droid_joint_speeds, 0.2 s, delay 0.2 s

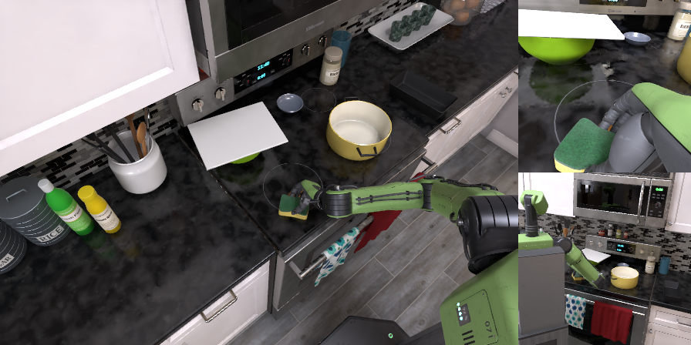R joints -13 41 119 -85 112, 423 -408 27, 44 7 -89, 9 -100 -3, 46, tips 17 13 125, 21 75 126, 4 74 125, -13 69 122. Torso joints 809. Camera 467 166 992, 7 -58 -81, -99 -12 -1

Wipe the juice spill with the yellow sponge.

[0.02, 0.06, -0.07, -0.20, 0.31, 0.67, 0.000, 0.000, 0.000, 0.000, 0.000, 0.000, 0.000, 0.000, 0.000, 0.000, 0.000, 0.000, 0.000]
